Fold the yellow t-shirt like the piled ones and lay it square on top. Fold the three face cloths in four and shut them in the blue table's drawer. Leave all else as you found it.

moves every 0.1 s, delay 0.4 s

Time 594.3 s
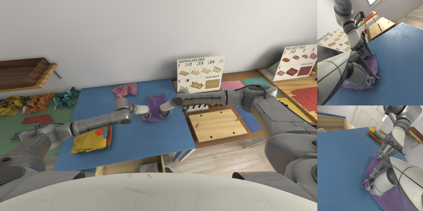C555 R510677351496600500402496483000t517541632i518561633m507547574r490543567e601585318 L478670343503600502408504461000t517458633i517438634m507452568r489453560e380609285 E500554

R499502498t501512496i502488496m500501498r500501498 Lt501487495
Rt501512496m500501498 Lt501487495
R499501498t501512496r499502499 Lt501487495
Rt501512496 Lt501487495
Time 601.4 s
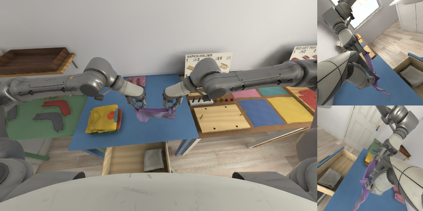C555 R514610326496600500400496500000t517542633i518562634m507548568r489547560e626546309 L476610326504600500400504501000t517457633i517437635m507452568r489453560e367562300 E500554

Rt501513496 Lt501488495 B473503513
Rt501513495 Lt501488495 B486502507
Rt501513495 Lt501487495
Rt501513495 Lt501487495
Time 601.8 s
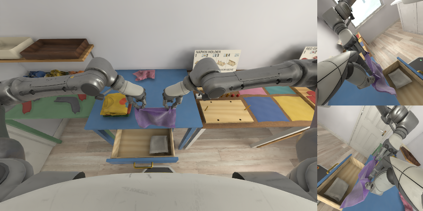C555 R514610327497600500400497501000t517542633i518562634m507548568r489547560e626546310 L476610327504600500400504501000t517457633i517436635m507452568r489453560e367562301 E500554

Rt501513495 Lt501487495
Rt501513495 Lt501488495
Rt501513495 Lt501488495
Rt501513495 Lt501487495
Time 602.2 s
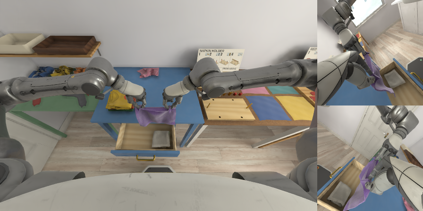C555 R514610327497600500400497501000t517542633i518562634m507548568r489547560e626546311 L476610328504600500400504501000t517457633i517437635m507452568r489453560e367562301 E500554

Rt501513495 Lt501487495
Rt501513495 Lt501487495
Rt501513495 Lt501487495
Rt501513495 Lt501487495
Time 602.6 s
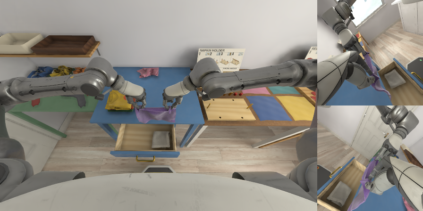C555 R514610326496600499400496501000t517542633i518562634m507548568r489547560e625546309 L476610327503600500400503501000t517457633i517437635m507452568r489453560e366562300 E500554

R500499498t501513495 L500499498t501487495
Rt501513495 Lt501487495
Rt501513495 Lt501487495
Rt501513495 Lt501487495
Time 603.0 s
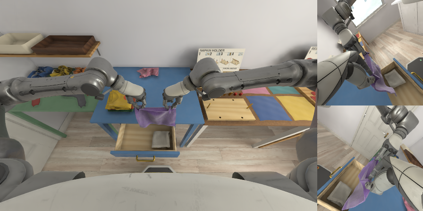C555 R514610326496600499400496501000t517542633i518562634m507548568r489547560e625546309 L476610327504600500400504501000t517457633i517437635m507452568r489453560e366562300 E500554

Rt501513495 Lt501487495
Rt501513495 Lt501487495
Rt501513495 Lt501487495
Rt501513495 Lt501487495
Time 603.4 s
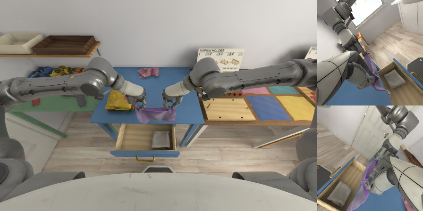C555 R514610326496600499400496501000t517542633i518562634m507548568r489547560e625546309 L476610327504600500400504501000t517457633i517437635m507452568r489453560e366562300 E500554

Rt501513495 Lt501487495
Rt501513495 Lt501487495
Rt501513495 Lt501487495
Rt501513495 Lt501487495
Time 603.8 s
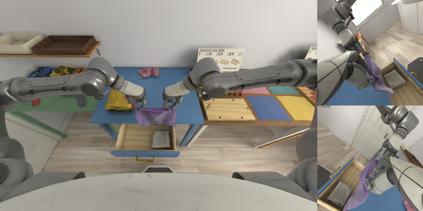C555 R514610326496600499400496501000t517542633i518562634m507548568r489547560e625546309 L476610327503600500400503501000t517457633i517437635m507452568r489453560e366562300 E500554

Rt501513495 Lt501487495
Rt501513495 Lt501487495
Rt501513495 Lt501487495
Rt501513495 Lt501487495
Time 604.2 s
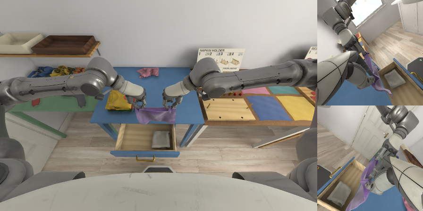C555 R514610326496600499400496501000t517542633i518562634m507548568r489547560e625546309 L476610327503600500400503501000t517457633i517437635m507452568r489453560e366562300 E500554

Rt501513495 Lt501487495
Rt501513495 Lt501487495
Rt501513495 Lt501487495
Rt501513495 Lt501487495
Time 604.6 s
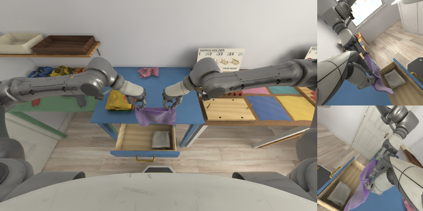C555 R514610326496600499400496501000t517542633i518562634m507548568r489547560e625546309 L476610327503600500400503501000t517457633i517437635m507452568r489453560e366562300 E500554

Rt501513495 Lt501487495
Rt501513495 Lt501487495
Rt501513495 Lt501487495
Rt501513495 Lt501487495
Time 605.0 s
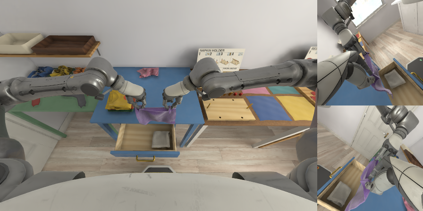C555 R514610326496600499400496501000t517542633i518562634m507548568r489547560e625546309 L476610327503600500400503501000t517457633i517437635m507452568r489453560e366562300 E500554

Rt501513495 Lt501487495
Rt501513495 Lt501487495
Rt501513495 Lt501487495
Rt501513495 Lt501487495
